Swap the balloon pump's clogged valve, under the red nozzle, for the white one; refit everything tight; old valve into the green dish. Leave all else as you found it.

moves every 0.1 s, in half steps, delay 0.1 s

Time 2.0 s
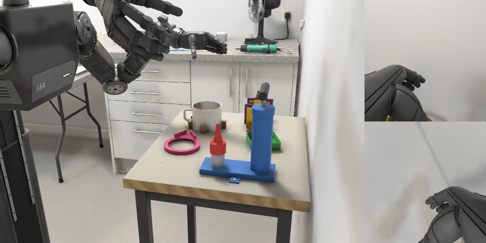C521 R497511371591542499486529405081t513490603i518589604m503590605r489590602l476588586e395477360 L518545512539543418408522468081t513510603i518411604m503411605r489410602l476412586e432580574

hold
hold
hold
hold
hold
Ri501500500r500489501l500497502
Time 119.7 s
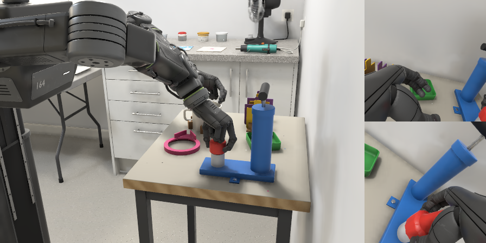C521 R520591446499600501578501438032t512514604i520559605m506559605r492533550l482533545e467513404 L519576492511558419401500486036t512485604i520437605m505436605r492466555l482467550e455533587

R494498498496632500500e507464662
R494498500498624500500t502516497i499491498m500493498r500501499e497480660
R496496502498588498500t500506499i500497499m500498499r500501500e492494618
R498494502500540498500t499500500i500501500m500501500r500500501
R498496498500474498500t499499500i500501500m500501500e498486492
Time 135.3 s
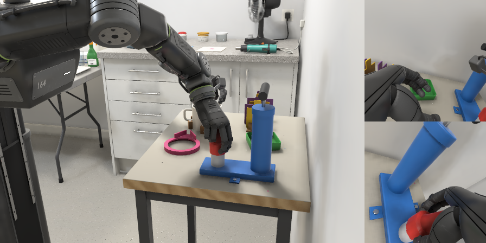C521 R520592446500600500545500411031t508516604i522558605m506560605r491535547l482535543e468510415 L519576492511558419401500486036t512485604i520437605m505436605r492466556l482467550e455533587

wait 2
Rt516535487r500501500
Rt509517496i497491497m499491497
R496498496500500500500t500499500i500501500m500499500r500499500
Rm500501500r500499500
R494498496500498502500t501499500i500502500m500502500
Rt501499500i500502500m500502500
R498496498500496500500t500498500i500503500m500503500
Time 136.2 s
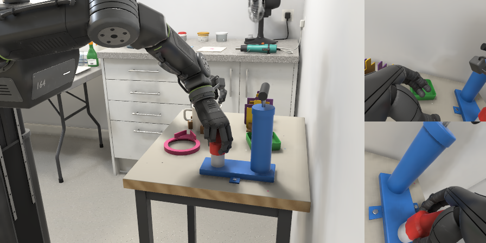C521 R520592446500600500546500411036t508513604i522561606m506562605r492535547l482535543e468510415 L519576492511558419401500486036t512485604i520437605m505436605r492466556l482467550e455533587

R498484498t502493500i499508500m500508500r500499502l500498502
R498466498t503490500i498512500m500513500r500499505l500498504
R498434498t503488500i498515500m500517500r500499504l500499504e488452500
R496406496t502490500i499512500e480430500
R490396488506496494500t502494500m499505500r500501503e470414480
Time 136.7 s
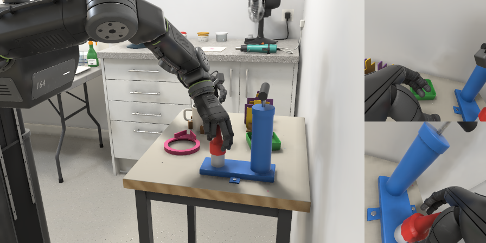C521 R520585446500600500547500412063t511502604i521576606m506578606r492534551l482533547e466503414 L519576492511558419401500486036t512485604i520437605m505436605r492466556l482467550e455533587

R482404474514490488500l501500501e459410453
R475432458520484480500r500501503l500500501
R469458446526480476500i499500500r500500502l500500501
R465478443528478474500l500500501
R463486443530478472500r500499501l500500501
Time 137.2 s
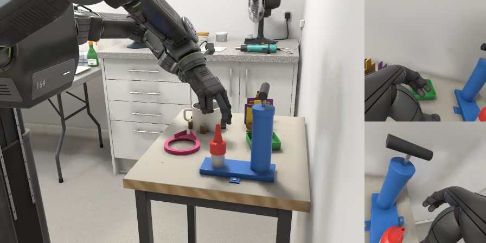C521 R516569439512598512556503417070t513498604i520581606m505580606r492535555l482533548e456487398 L519576492511558419401500486036t512485604i520437605m505436605r492466556l482467550e455533587

R463488445530478472500l500500501e442504377
R463488445530478472500e436528367
R463488445530478472500l501500501e428552363
R465490443530478472500e418570365
R465490443528478472500e408582371
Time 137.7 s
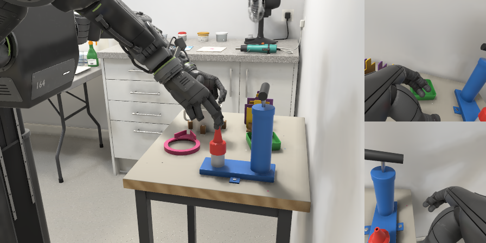C521 R510566428528589537570507429070t513498604i520581606m505580606r492534556l482533550e442493369 L519576492511558419401500486036t512485604i520437605m505436605r492466556l482467550e455533587

R465490443528478472500e396592382
R467490443528478472500e386596396
R467490443530478472500e379596414
R469490444528478472500e381590434
R471492448526480472500e385578450
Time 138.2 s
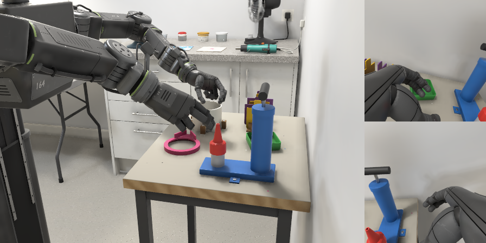C521 R504563418537574557581505441070t513498604i520581606m505580606r492534556l482533550e423509351 L519576492511558419401500486036t512485604i520437605m505436605r492466556l482467550e455533587

R475494458520484478500e414558471
R482496470516490484500e438540483
R490496484
hold
hold
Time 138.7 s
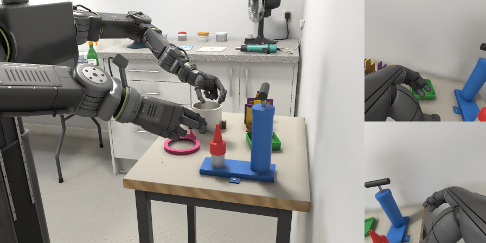C521 R500562410540558571587500451070t513498604i520581606m505580606r492534556l482533550e405521344 L519576492511558419401500486036t512485604i520437605m505436605r492466556l482467550e455533587

hold
hold
hold
hold
R498500502
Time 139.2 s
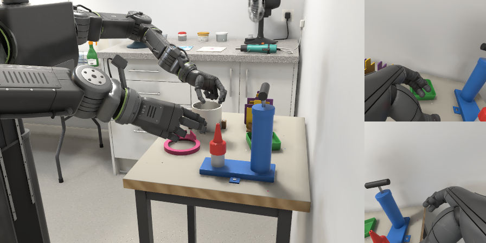C521 R500562410540558571587500451070t513498604i520581606m505580606r492534556l482533550e405521344 L519576492511558419401500486036t512485604i520437605m505436605r492466556l482467550e455533587

hold
hold
hold
hold
hold
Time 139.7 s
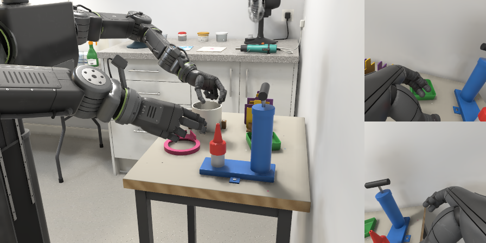C521 R500562410540558571587500451070t513498604i520581606m505580606r492534556l482533550e405521344 L519576492511558419401500486036t512485604i520437605m505436605r492466556l482467550e455533587

done
